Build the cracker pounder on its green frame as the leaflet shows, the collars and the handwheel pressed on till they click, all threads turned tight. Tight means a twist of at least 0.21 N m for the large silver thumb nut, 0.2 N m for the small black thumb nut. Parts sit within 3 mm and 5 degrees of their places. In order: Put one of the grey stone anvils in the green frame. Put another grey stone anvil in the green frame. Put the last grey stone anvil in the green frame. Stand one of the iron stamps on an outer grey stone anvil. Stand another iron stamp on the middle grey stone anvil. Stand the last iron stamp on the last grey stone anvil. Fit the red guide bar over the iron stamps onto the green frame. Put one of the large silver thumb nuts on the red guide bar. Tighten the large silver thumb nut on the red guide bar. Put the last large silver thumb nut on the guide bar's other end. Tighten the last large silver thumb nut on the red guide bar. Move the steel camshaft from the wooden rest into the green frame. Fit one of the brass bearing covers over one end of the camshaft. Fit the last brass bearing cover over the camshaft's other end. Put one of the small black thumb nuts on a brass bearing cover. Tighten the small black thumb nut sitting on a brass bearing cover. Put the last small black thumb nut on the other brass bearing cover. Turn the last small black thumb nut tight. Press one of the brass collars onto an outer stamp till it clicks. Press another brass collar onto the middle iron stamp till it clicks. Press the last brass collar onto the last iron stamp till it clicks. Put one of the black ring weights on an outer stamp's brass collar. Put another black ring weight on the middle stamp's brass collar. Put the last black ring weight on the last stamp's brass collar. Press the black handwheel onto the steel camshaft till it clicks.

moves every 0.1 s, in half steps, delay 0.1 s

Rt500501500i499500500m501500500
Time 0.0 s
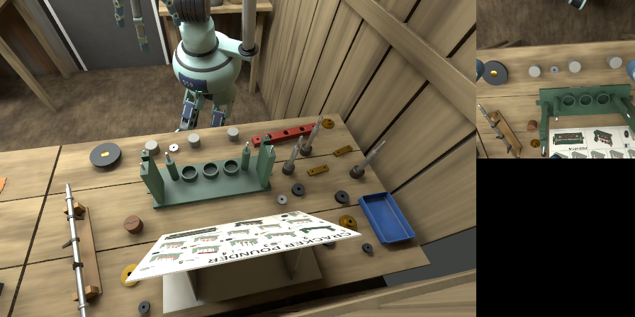C555 R444573398500600500592500461142t500418647i571541647m429541647e454501485

R498502501t500512500i490494500m510494500
R495506503
R491510504500502500500t500510499i491495499m509495499
R487514506t500506499i491495499m509495499
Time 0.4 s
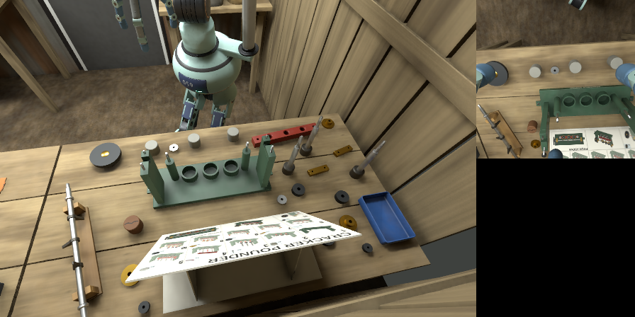C555 R443573399500600500592500461125t500429647i561535647m439535647e455501485

R484518508500504500500t500505500i490495500m510494500
R480522509500504500500t500505500i490494500m510494500
R477526511500506500500t500506500i489494500m511494500
R473532513500508500500t500508500i490494500m510494500
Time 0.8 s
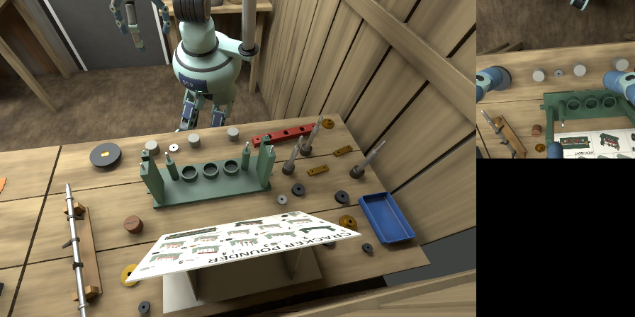C555 R439578401500600500591500458103t500437647i549529647m451528647e455501485

R470534512500510500500t500509500i490494500m510494500
R469536515500510500500t500509500i490494500m510494500
R468536516501510502500t500509500i496497500m504498500
R468536516499510503500t500508500i496497500m504498500
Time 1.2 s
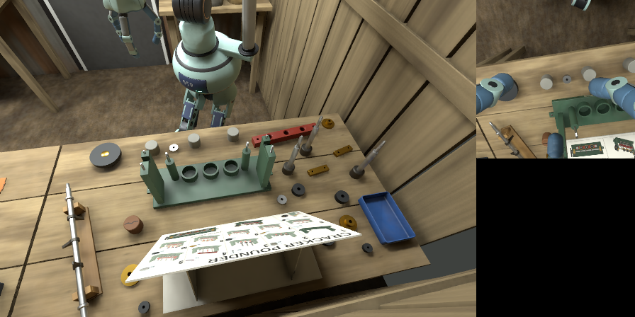C555 R432586404500600500587500451075t500449646i537521647m463521647e456501485

R468536516498512501500t500511500
R468536516500512500500t500504500i492496499m508495499
R468536513500512500500t500515497i478488493m522487493
R468536513501512502500t500505499i494497499m506497499
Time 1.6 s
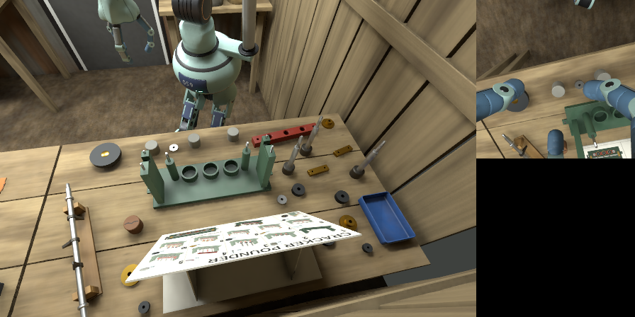C555 R425595407500600500583500444053t500460646i527516645m473516645e456501483

R468536516501512502500t500500501i507504502m493504502
R468538516500510500500
R468536516500510500500
R469534515501510502500
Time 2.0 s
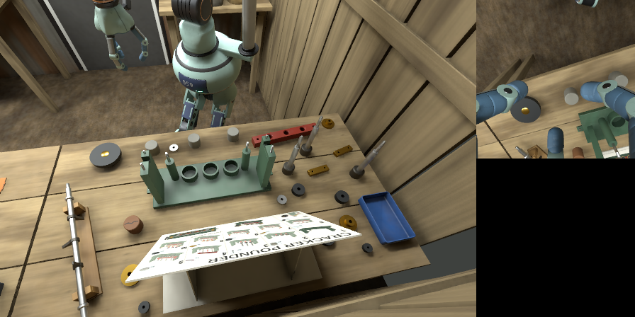C555 R418602410500600500578500438060t500461647i532519647m468519647e455502480

R473530513499508503500
R477528511500506500500
R480522509500504500500
R481518507
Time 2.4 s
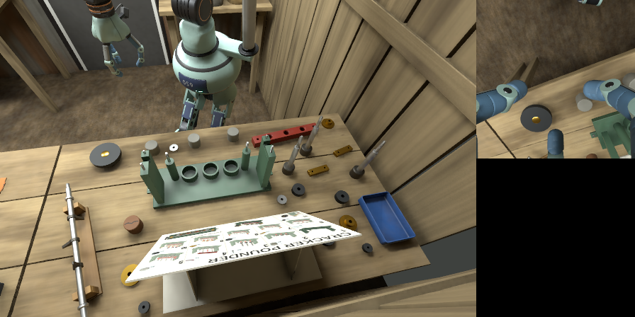C555 R413608413500600500575500433063t500460647i534520647m466520647e453502477

R487514506501502502500
R491512504
R495506503500502500500
hold
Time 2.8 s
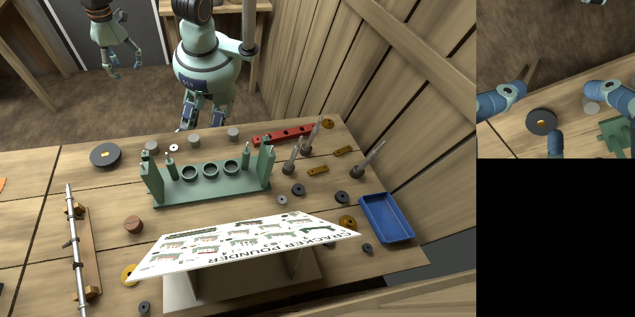C555 R410611414500600500574500432063t500460647i534520647m466520647e452502475

hold
hold
B500502503
B501506510
B502511520
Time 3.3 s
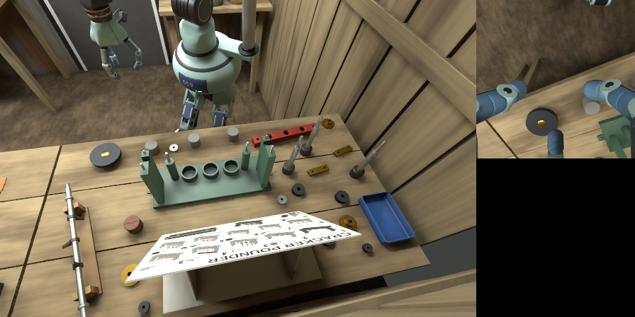C555 R410611414500600500574500432063t500460647i534520647m466520647e452503475

B502517531
B502523540
B503528547
B503530552
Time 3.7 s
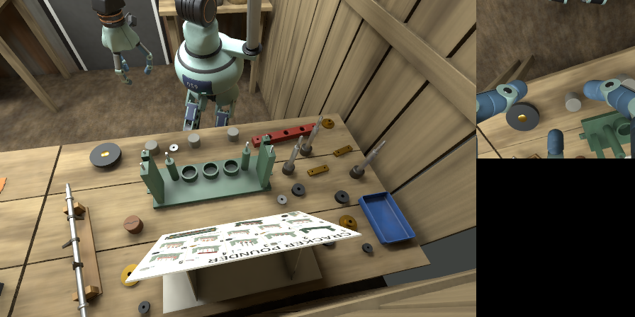C555 R423611407500600500579500439063t500460647i534520647m466520647e459503471

B503533558
B503535562
B504536563
B504536562
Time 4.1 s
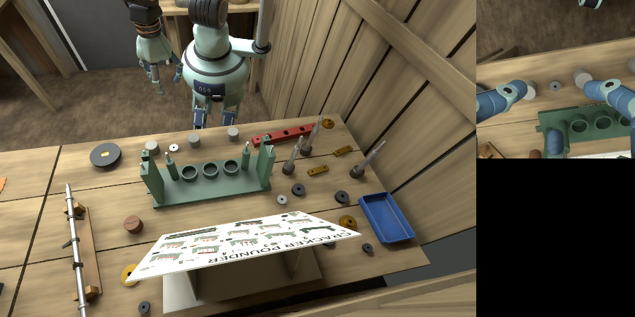C555 R449611396500600500589500453063t500460647i534520647m466520647e474503466

B503534560
B503532556
B503529552
B502525544
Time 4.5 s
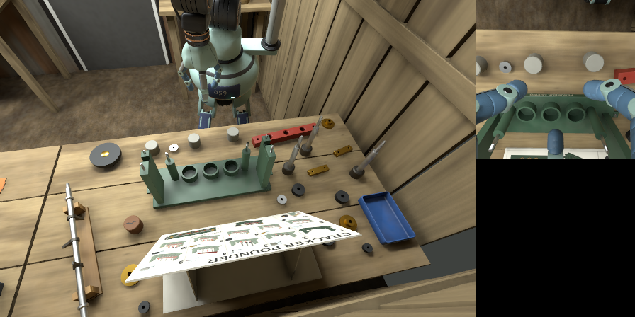C555 R483611389500600500596500472063t500460647i534520647m466520647e495503463

B502521536
B502516527
B501509518
B501504508
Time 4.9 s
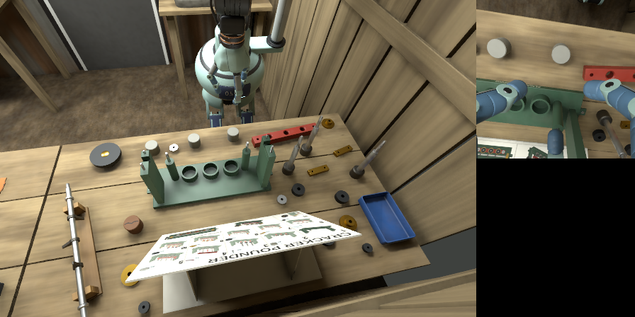C555 R499611389500600500598500482063t500460647i534520647m466520647e502503463

hold
hold
hold
hold
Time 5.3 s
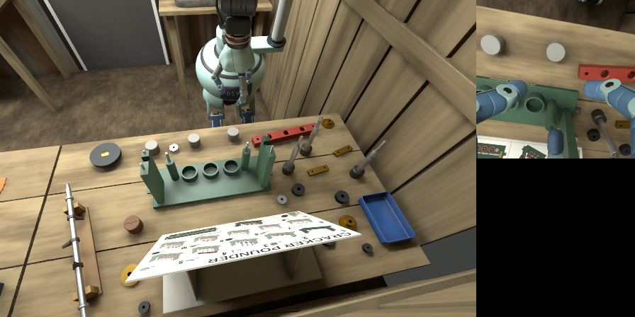C555 R501611388500600500599500483063t500460647i534520647m466520647e503503463

R488512499500502500500
R474528497500504500500
R455550493500508500500
R438566490500514500500
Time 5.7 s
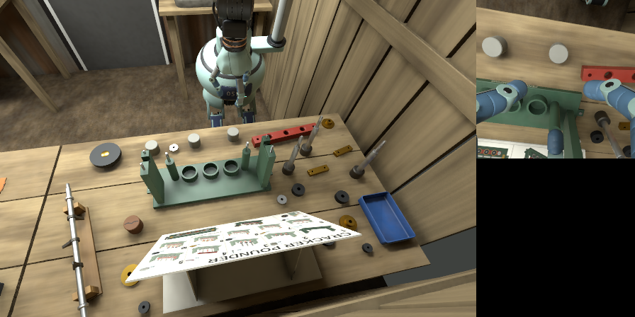C555 R497615388500600500598500481063t500460647i534520647m466520647e502504458

R429576490500520500500
R424582490498522501500
R421586489499524503500
R421586489499524503500
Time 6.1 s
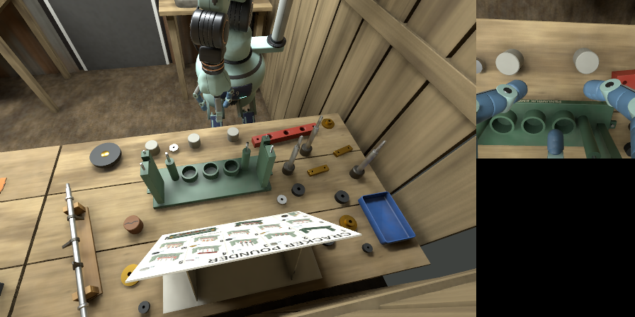C555 R483630386501600500595499469063t500460647i534520647m466520647e499507447

R426582489498522501500
R434576492498518501500
R455560493499512503500
R474542497499506503500
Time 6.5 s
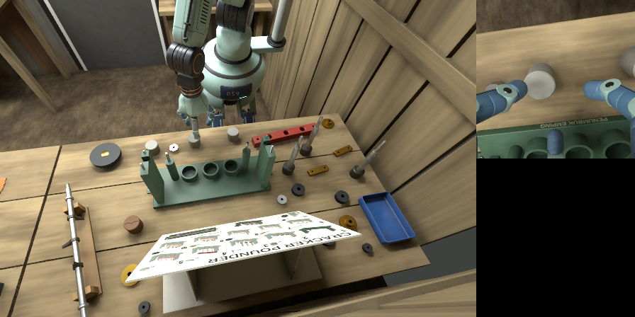C555 R466650384501600500588499453063t500460647i534520647m466520647e488517429

R490520498
R497506499
hold
hold
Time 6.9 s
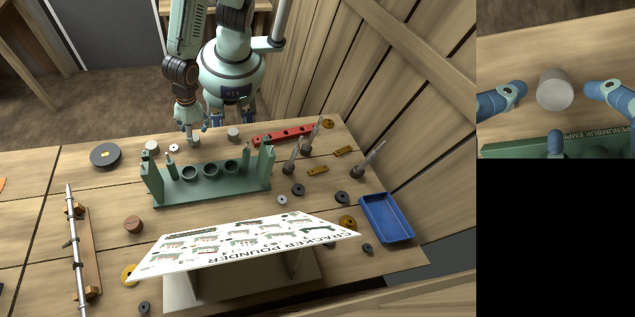C555 R464654383500600500588500452063t500460647i534520647m466520647e487519427

R500514500t500506500i495497500m505497500
R498528501
R498530501t500506500i495497500m505497500
R501522502t500506500i495497500m505497500
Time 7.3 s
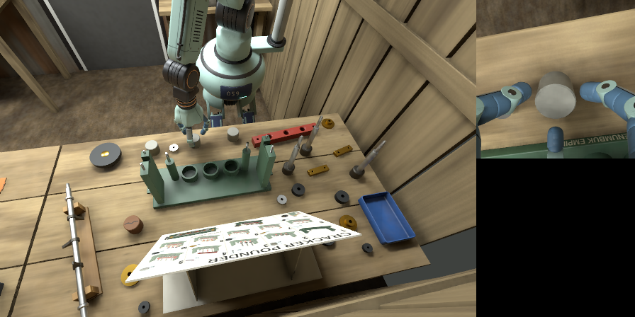C555 R464658383500600500588500452053t500466647i530517647m470517647e486521425

R501512502t500506500i495497500m505497500
Rt500506500i495497500m505497500
Rt500506500i495497500m505497500
Rt500501500i495497500m501500500
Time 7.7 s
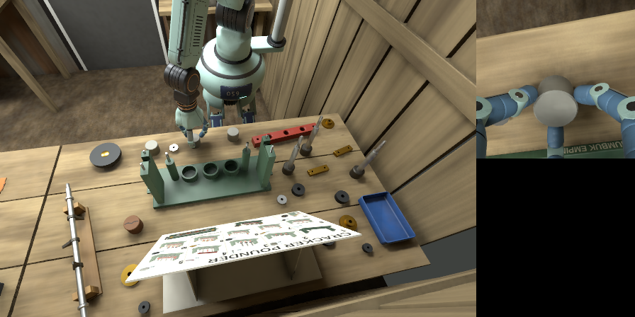C555 R464660384500600500588500452041t500472647i524514648m475515647e486522423

Rt500508497i490494496m511494496
Rt500517493i480488490m521488490
Rt500517492i480488489m522487489
R501498497t500516493i481489490m520488490
R500486491
R499472480t500515494
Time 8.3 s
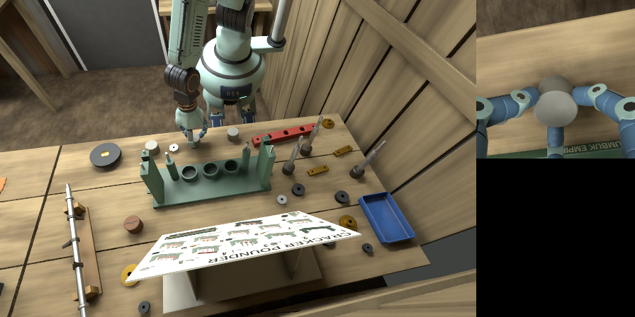C555 R464659383500600500588500452038t500474646i523513647m476514647e486522423

R499460456
R499454429t500516493i480489489m521488489
R500456407t500518492i477487488m524486487
R501462395t500520491i475486486m526485485
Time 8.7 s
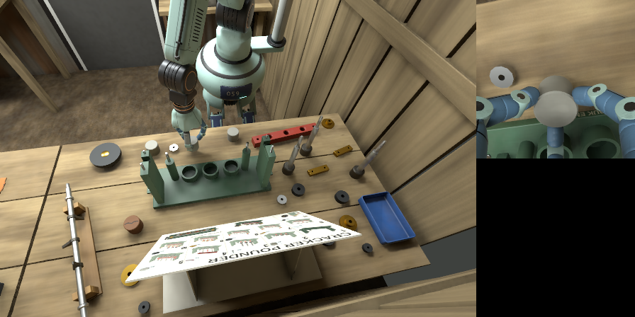C555 R464651371500600500588500452037t500474646i523513646m476514647e487521424

R502472397t500521490i474485485m527484484
R501484409
R500498431499500498500
R499510461
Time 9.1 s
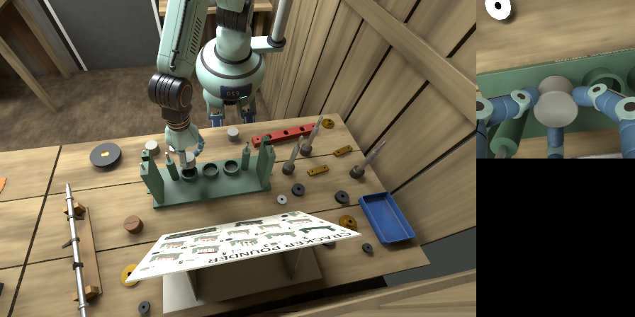C555 R464646351500600501588500452037t500474646i523513646m476513646e487528416

R500510482
hold
hold
hold
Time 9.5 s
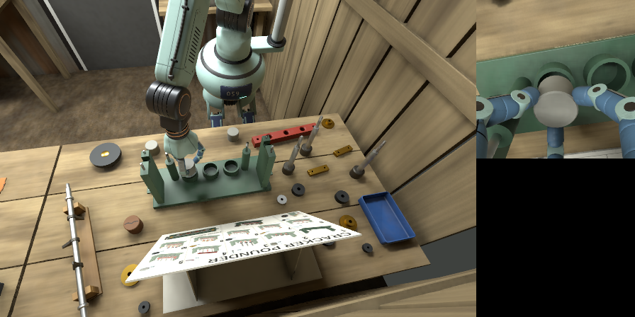C555 R464647347500600500587500452037t500474646i523513646m476513646e486532412

hold
R498500501498500501500
R496504502
R498506501
R500506500
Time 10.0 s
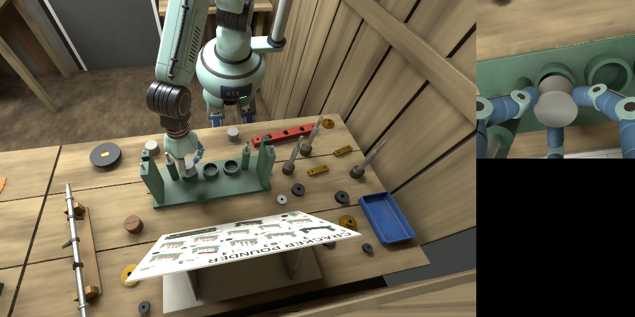C555 R464648347500600499587500452037t500474646i523513646m476513646e486532412

R500506500498500501500
R500508500
R500510500
R500510500
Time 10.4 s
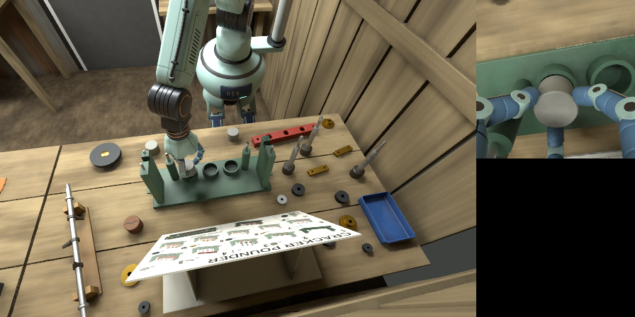C555 R464649347500600499587500452037t500474646i523513646m476513646e486532412

R500508500
R500508500
R500510500
R500510500
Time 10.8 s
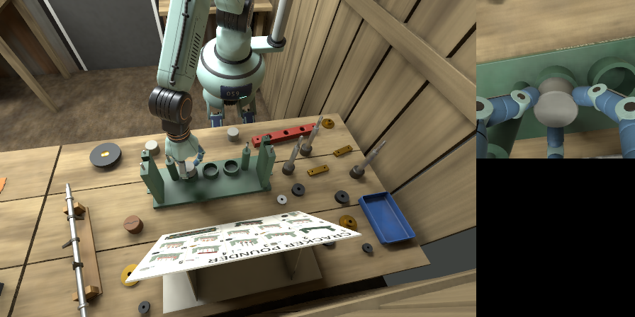C555 R464652347500600499587500452037t500474646i523513646m476513646e486533411

R500510500
R500508500
R500508500
R500510500
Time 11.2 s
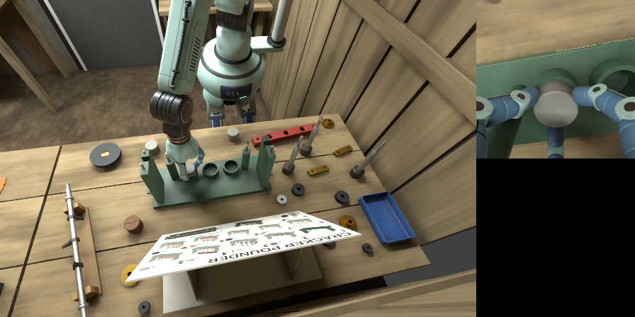C555 R464654347500600499588500452037t500474646i523513646m476513646e486534410

R500510500
R500508500
R500504500
hold
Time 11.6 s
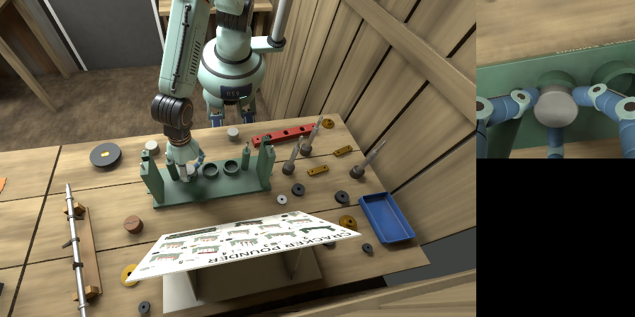C555 R464656347500600499588499452037t500474646i523513646m476513646e485535409

hold
Rt500511496i486492494m515492494
R500502500t500501500i499500500m501500500
R500500500t500498500i502501500m498501500
R498498501t500496500i503502500m497502500
R498484505t500490500i508505500m492505500
R495470518t500488500i510506500m491505500
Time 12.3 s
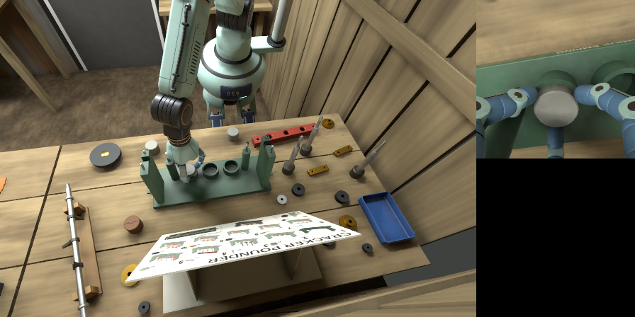C555 R464655347500600499588499452045t500470646i526515646m473515647e485535410

R486462544t500492500i507504500
R473462573m497501500
R459478591503500501500
R445496593
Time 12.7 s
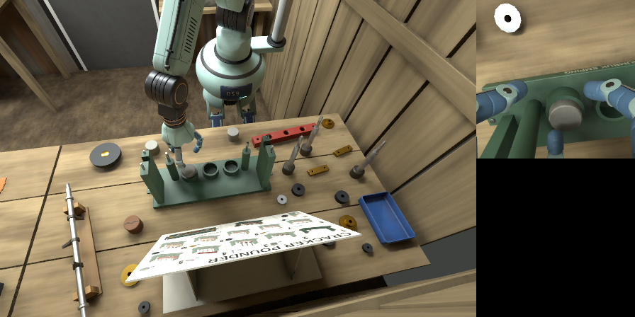C555 R458648362499600498587500452063t500460647i534520647m465520647e485525420

R420508574
R402514549
R398518527504500498500
R406518512
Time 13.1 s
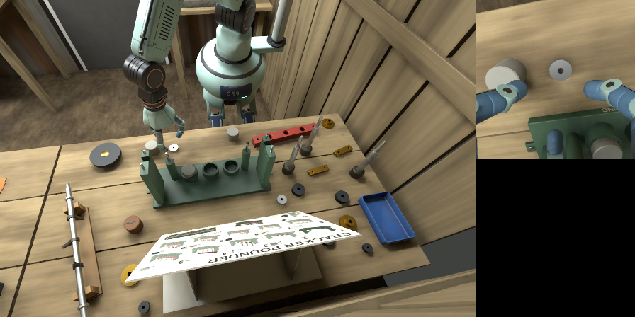C555 R441650373500600499588500452063t500460647i534520647m465519647e478524423

R431520504
R459520502
R480512501
hold
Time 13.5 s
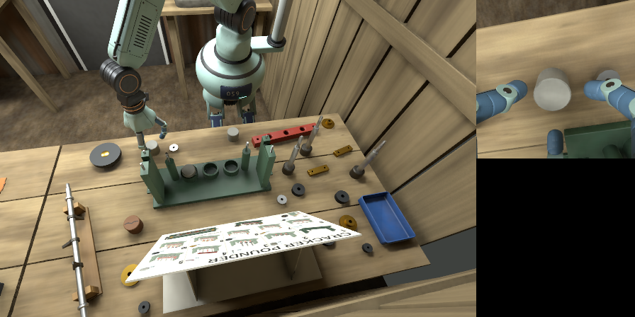C555 R428654374501600500588500452063t500460647i534520647m465519647e468530421

hold
hold
R503514501t500505500i496497500m505498500
R503528501499502503500
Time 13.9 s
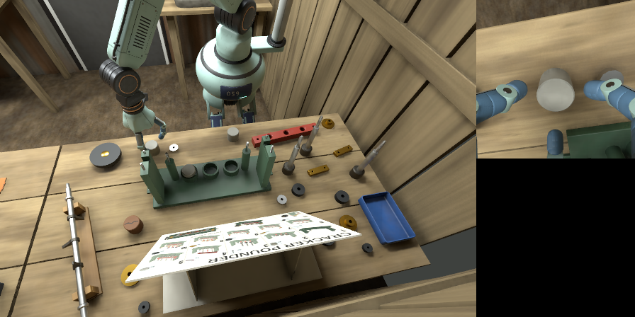C555 R428655374500600500588500452061t500462647i534519647m466519647e468530420

R501530502t500505500i496498500m505497500
R500522500500500500500t500505500i496498500m505497500
R500512500t500505500i496498500m505497500
Rt500505500i496498500m505497500
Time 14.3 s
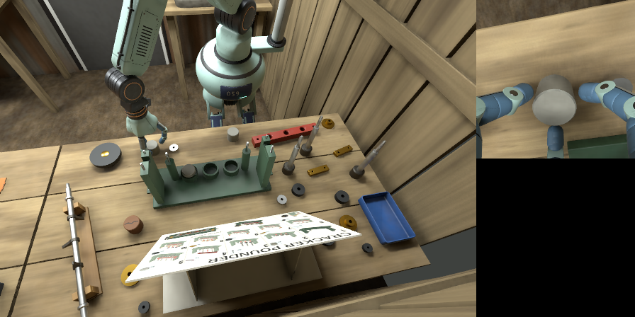C555 R428660374500600500587500451049t500468647i529517646m472516647e467532419

Rt500505500i496498500m505497500
Rt500505500i496498500m505497500
Rt500499500i496498500m501500499
Ri496497500
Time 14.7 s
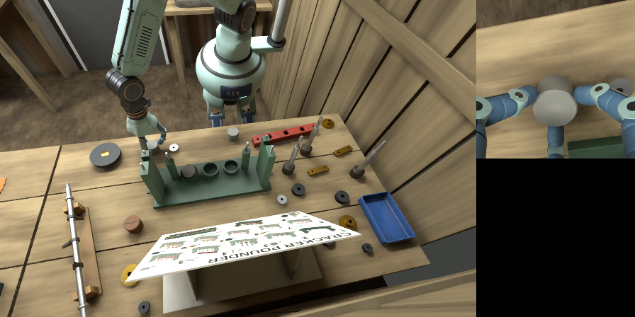C555 R428660374500600500587500451042t500471647i524514647m475515647e467533418

Rt500506498i495497498m508495497
R500498500t500516495i485491493m519489492
R510482497t500523491i476486487m527484486
R527462496t500518493i481489490m522487489
R560448496t500516494m520487490
